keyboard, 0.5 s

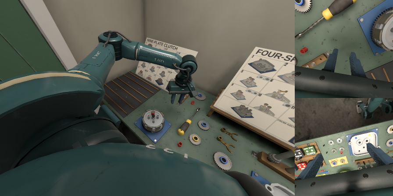R 438 137 -279, 0 100 0, -72 0 69, 110. L 156 394 354, 0 100 -1, -100 0 -3, 31. Base. Head 44 46. Camera 489, 0 72 69, 100 0 0

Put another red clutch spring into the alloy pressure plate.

L> d93 f32 w44
